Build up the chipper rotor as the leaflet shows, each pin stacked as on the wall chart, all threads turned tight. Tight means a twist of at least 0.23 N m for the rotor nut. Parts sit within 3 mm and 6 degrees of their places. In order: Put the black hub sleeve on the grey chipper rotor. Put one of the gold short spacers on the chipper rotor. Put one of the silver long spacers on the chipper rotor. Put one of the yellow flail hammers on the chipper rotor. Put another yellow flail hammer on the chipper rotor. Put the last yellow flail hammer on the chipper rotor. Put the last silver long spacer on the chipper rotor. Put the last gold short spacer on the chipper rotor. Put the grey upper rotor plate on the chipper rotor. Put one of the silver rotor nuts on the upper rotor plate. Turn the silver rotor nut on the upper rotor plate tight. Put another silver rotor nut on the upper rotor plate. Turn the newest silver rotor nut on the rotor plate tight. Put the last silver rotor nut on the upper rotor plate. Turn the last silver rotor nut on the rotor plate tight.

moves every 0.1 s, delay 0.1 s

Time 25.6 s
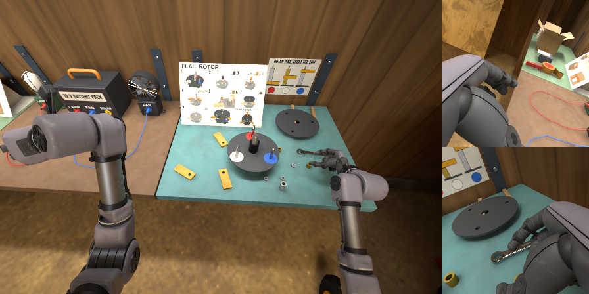C549 R602652364448564556573500568026t515518624i523574626m505544575r489540566l473538559e585643243 L395583334464557573590500545096t515512623i526395624m505394625r484394622l460398603e441628273 E504549

R505520499t500506499i499492498m500500498r500500499l500500499
R501507500t500501500i500501500m500500499r500500501l500500501
Rl500500501
Ri500504501m500500501r500500501
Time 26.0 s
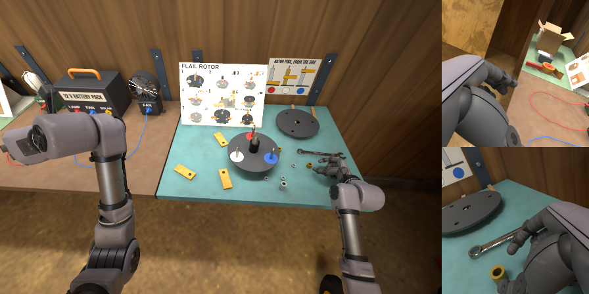C549 R605659363449563558575500566021t515521624i523570625m505544573r489540566l473538559e585644242 L395583334463557573589500545096t515512623i526395624m505394625r484394622l460398603e441628273 E504549

R499501501
R495506505
R491512510499500500500t500502500i500498500
R489515512t500505500i500494500
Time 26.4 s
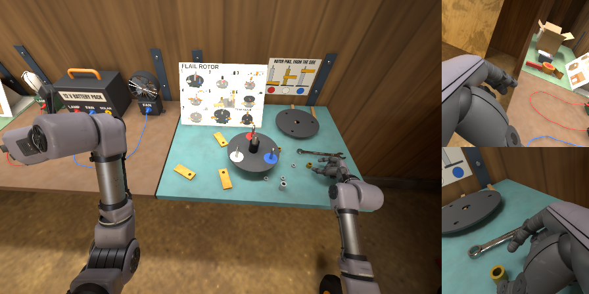C549 R603661364449563558575500566023t515520624i523573626m505544574r489540567l473538560e583644244 L395584334463557573589500545096t515512623i526395624m505394625r484394622l460398603e441628273 E504549

R490514511i499495499r500500499l500500499
R494508506t500501500i500499500l500500499
Ri500499500l500499500
Rt500506499i499494499m500500499r500500499l500500499
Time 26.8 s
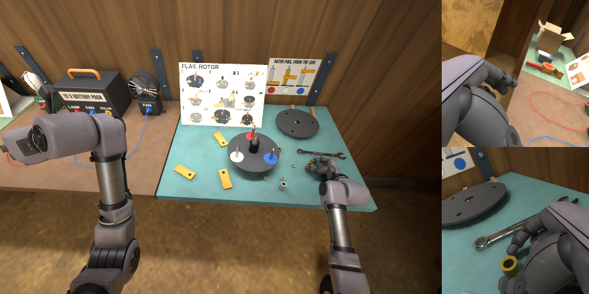C549 R600666368449564558575500566017t515524624i522568626m505544574r489540566l473538559e580643246 L395583334463557573589500545096t515512623i526395624m505394625r484394622l460398603e441628273 E504549

Rt501511498i499489497m500500497r500500497l500500498
Rt501515496i499485495
Rt501514496i499487496m500500497r500500497l500500497
Rt501507498i500493498m500500497r500500497
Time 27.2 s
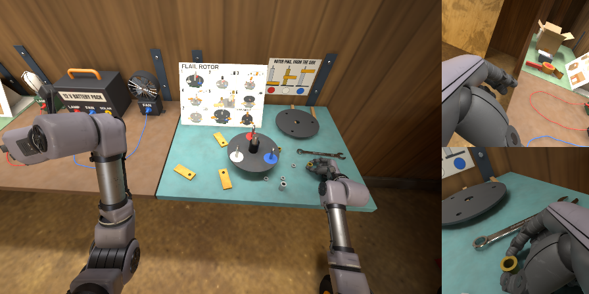C549 R600666368449564557575500566007t515530623i522561624m505544572r489540563l473537557e580643246 L395583334463557573589500545096t515512623i526395624m505394625r484394622l460398603e441628273 E504549

Rt501507498m500500497l500500498
Rm500500497r500500497l500500498
Rt501509498i499492498m500500497l500501498
Rm500500497r500501497l500501498
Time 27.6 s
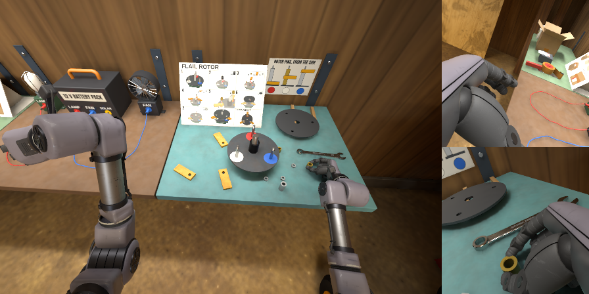C549 R600666368449564558575500566007t515530623i522561624m505544568r489540559l473538554e580643246 L395583334463557573589500545096t515512623i526395624m505394625r484394622l460398603e441628273 E504549

Rt501504499i500496499m500500497l500501498
R500498499500501500500m500500497
R502488494500503500500m500501498r500502499l500501499
R503476488500506500500t501505499i500495499l500501499
